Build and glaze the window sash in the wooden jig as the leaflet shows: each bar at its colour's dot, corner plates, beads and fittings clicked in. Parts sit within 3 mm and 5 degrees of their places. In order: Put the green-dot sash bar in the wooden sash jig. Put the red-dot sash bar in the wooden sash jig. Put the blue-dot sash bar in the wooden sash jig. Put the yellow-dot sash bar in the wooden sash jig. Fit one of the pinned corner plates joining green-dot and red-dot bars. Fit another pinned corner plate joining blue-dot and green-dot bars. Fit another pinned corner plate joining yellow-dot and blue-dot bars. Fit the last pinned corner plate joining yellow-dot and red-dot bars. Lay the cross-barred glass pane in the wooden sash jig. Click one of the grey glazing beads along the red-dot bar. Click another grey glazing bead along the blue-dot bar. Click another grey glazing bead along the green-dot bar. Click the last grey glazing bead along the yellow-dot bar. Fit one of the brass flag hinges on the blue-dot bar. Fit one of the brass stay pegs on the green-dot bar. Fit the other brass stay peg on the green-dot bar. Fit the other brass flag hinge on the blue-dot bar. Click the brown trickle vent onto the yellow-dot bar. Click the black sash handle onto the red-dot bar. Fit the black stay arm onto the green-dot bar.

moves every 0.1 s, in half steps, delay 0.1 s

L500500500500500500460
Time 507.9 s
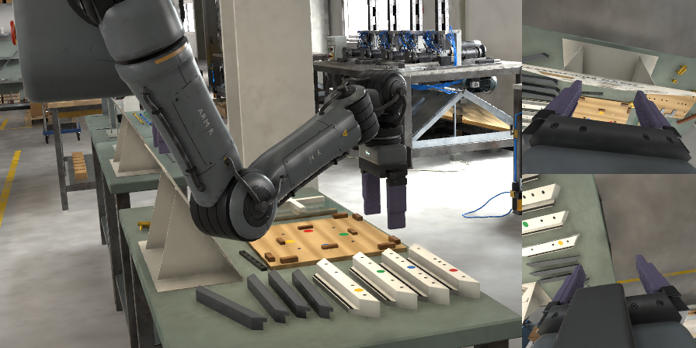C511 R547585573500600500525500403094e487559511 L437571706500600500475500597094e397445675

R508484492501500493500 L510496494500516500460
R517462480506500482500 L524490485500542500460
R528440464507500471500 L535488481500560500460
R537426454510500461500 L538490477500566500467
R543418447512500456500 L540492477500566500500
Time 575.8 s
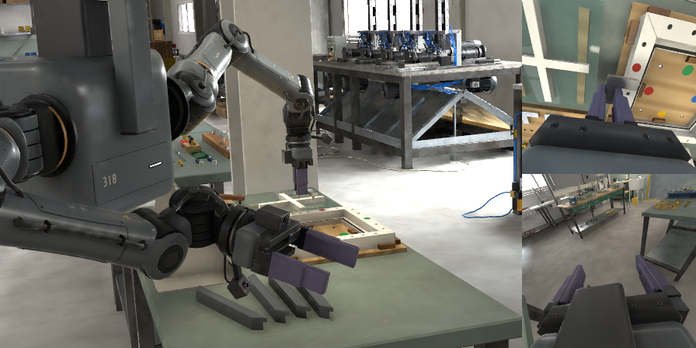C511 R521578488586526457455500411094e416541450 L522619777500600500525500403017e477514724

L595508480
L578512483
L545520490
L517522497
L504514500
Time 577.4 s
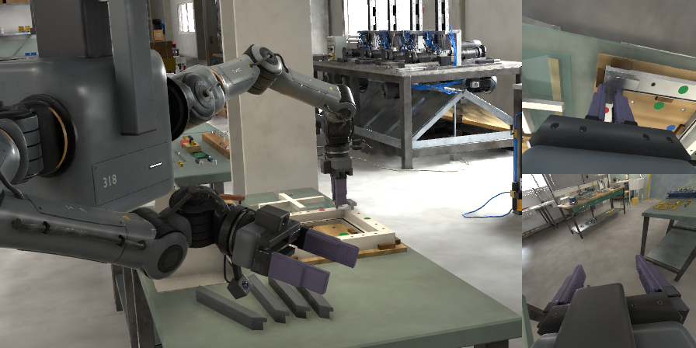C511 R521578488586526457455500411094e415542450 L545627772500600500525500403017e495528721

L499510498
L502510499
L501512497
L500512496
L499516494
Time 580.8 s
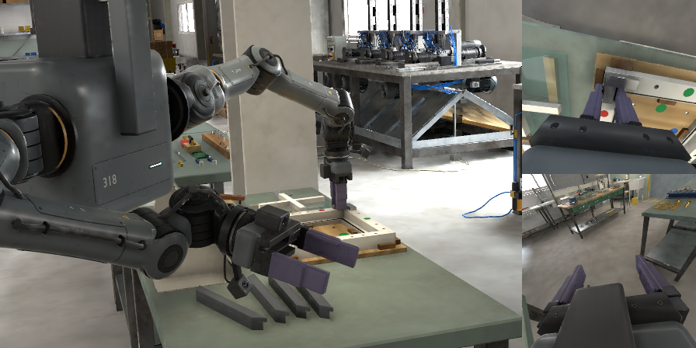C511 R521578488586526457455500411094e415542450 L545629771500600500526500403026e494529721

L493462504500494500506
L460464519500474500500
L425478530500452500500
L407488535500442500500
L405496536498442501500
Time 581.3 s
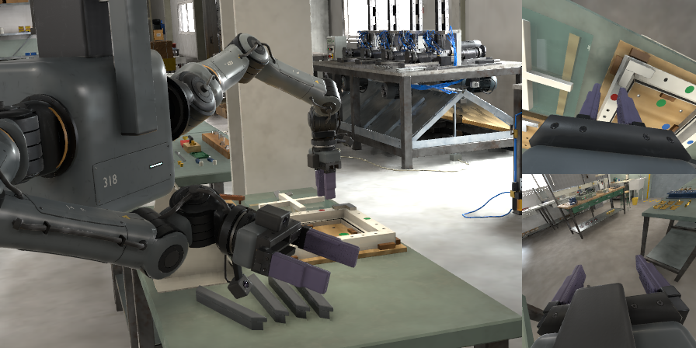C511 R521578488586526457455500410094e415542450 L531622777500600501554501416032e484520724

L408498537498442501500
L407500535500442500500
L405502536500442500500
L406504538500442500500e444512511
L408504537500442500500
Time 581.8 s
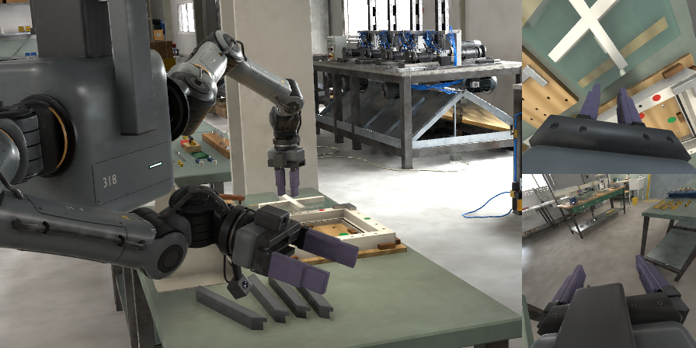C511 R521578488586526457455500410094e415542450 L508622786500600500588500452032e472519726

L407508535500442500500
L408508537500442500500
L412510535500444500500
L420512533501450502500
L431514528501458502500
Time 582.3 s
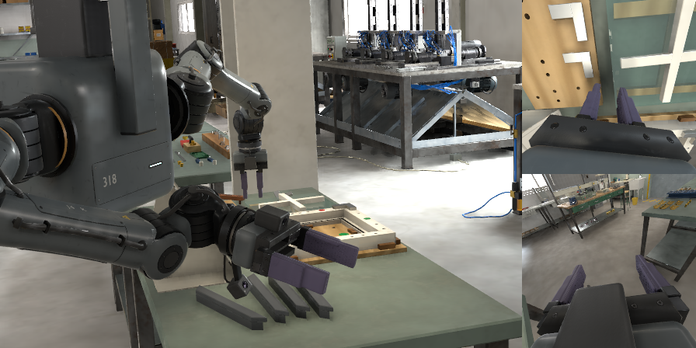C511 R521578488586526457455500410094e416541450 L481625797500600500600500510032e458526729

L451514519500470500500
L469510511500480500500
L485506506
hold
hold
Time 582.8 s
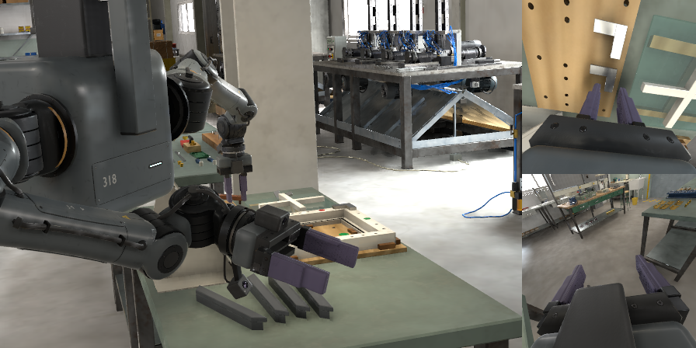C511 R521578488586526457455500411094e416541450 L473627800500600500597500526032e456529729

hold
L500518500500502500500
L501534502500504500500
L502538499
L502532499
L500524500
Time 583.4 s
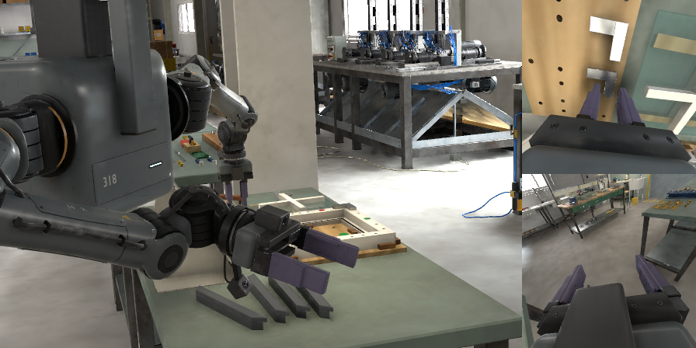C511 R521578488586526457455500411094e416541450 L474633800500600500597500524032e458533730

L500516500
hold
hold
L498500501500500500468
hold
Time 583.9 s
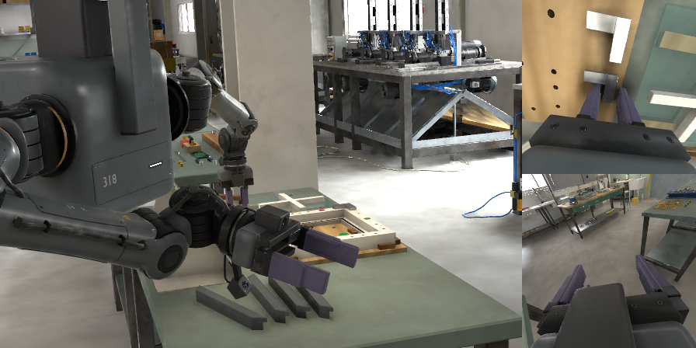C511 R521578488586526457455500411094e416541450 L474637800500600500597500524032e458536730

L500500500
hold
hold
hold
L500496500
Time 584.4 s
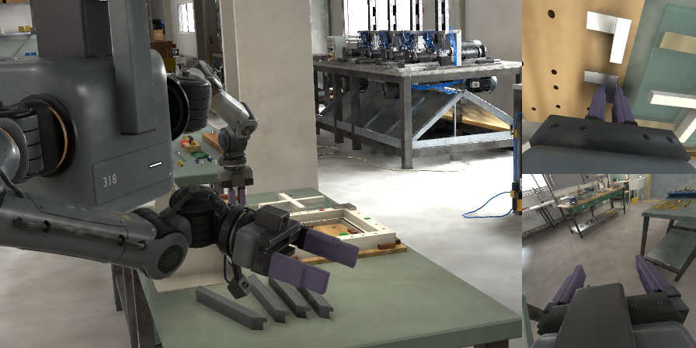C511 R521578488586526457455500411094e416541450 L474637800500600500597500524017e458536730

L500472500
L500450500
L500448500
L502458499
L500478500
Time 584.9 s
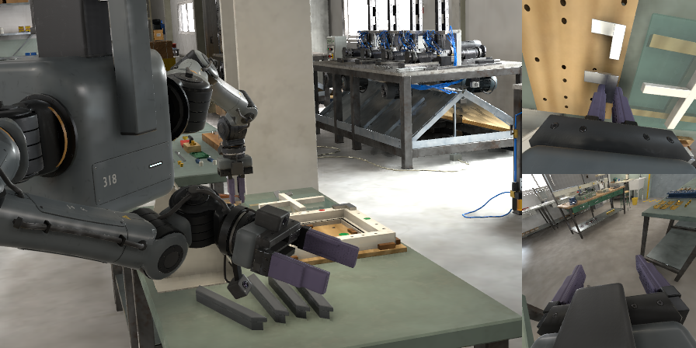C511 R521578488586526457455500411094e416541450 L474627800500600500597500524017e457530729

L500494500
hold
hold
L519494480500510500500
L539488459500520500500e478468494
L557486442500528500500e474464492
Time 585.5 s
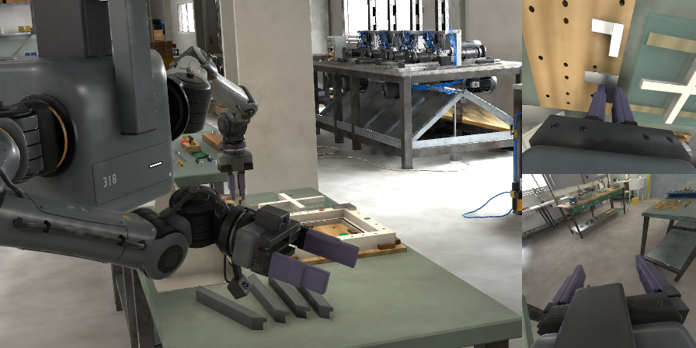C511 R521578488586526457455500411094e416542450 L476625797500600500598500519017e454524729

L567486431500532500500
L570488425500534500500
L572490424498534501500
L572492424497536499500
L573494426497536499500
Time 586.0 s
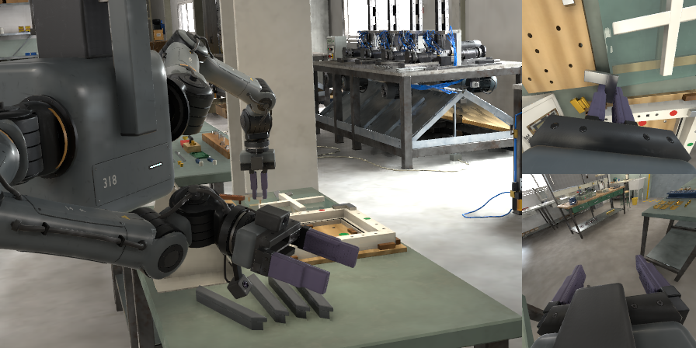C511 R521578488586526457455500411094e415542450 L493621780500600501600501491017e451516727

L573494426500536500500e513492499
L572494424500536500500e518492499
L572496424499534498500e525494499
L572496424500534500500e532498500
L573496426500536500500e538504501
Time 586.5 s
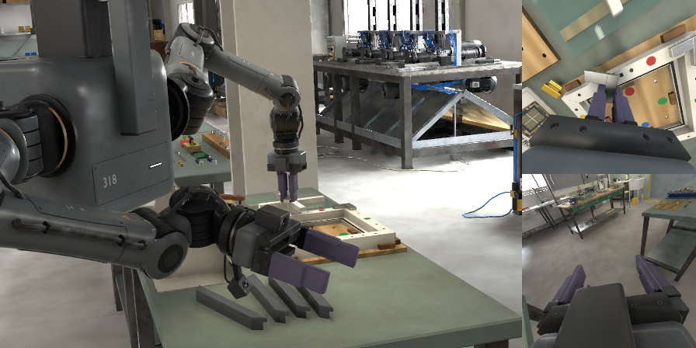C511 R521577488586526457455500411094e415542450 L514620757500600500589500455017e458513726

L573498426498536501500
L572498424498536501500
L573498426500534500500
L573500426500534500500
L573500426499536498500
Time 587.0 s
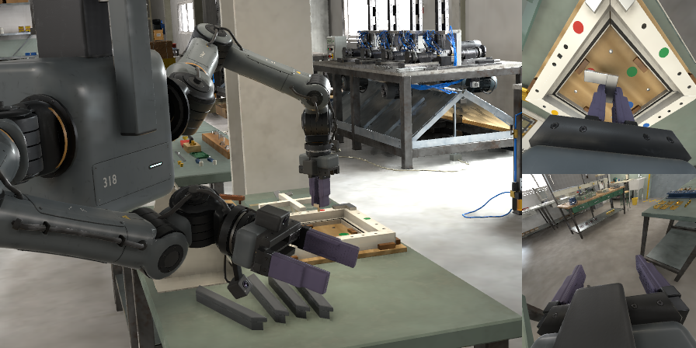C511 R521578488586526457455500411094e415542450 L532619738500600500572501430017e468514726

L572500424499536498500
L572502424500536500500e560538496
L570504425500534500500e565550493
L571504427500534500500
L562508436500530500500
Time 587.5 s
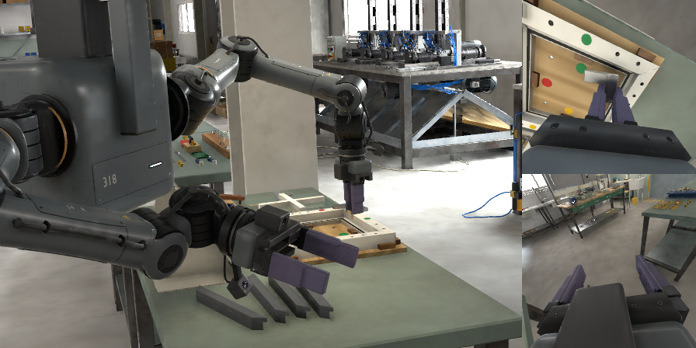C511 R521578488586526457455500411094e416541450 L552619717500600500544500410017e484523724

L551512448500524500500
L530516469500516500500
L512518489
L502512499
hold
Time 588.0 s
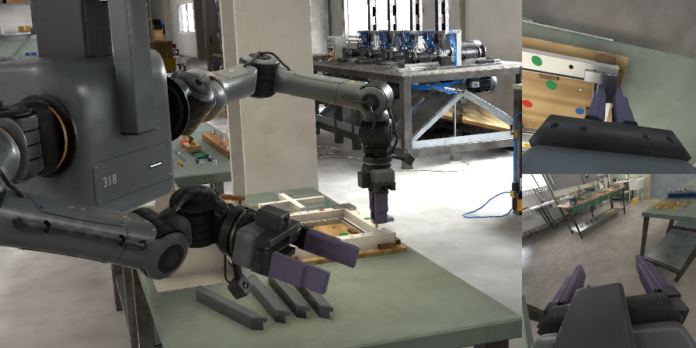C511 R521577488586526457455500411094e416541450 L563623705500600500526500403017e495532721

hold
hold
L500502500
L501508497
L501512497
L499510498
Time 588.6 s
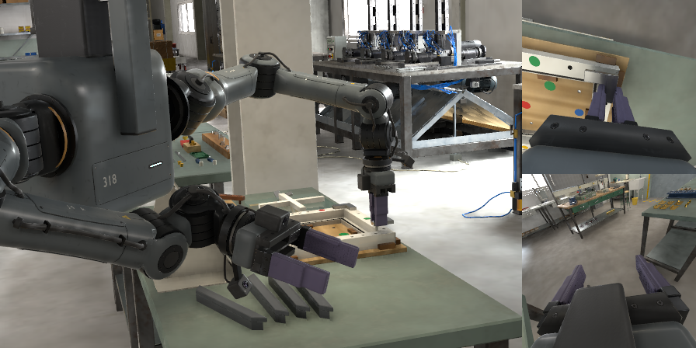C511 R521578488586526457455500411094e416541450 L563625705500600500526500403017e496533721

L499510498
L500512500
L500512500
L500514500
L500512500502500499500
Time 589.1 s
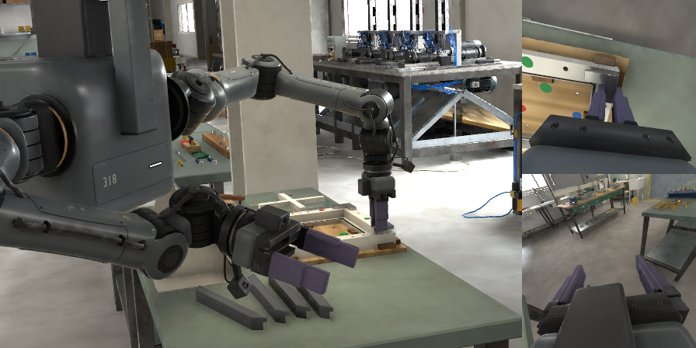C511 R521578488586526457455500411094e416541450 L563628705500600500526500404017e496533721

L499510498
L497510499
L496514498
L495518496
L494524497
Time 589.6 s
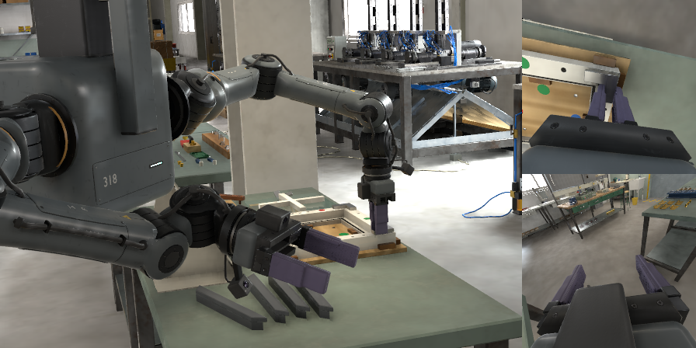C511 R522578488586526457455500411094e416541450 L563629705501600501526500404017e496533721

L493526495
L493530495
L492534493
L492536493
hold
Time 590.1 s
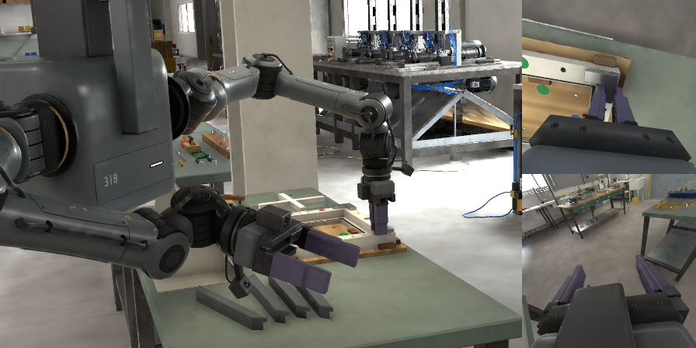C511 R522578489586526457455500411094e416541450 L563629705501600500527500404017e496533721

L498504497500500500500
hold
hold
hold
hold
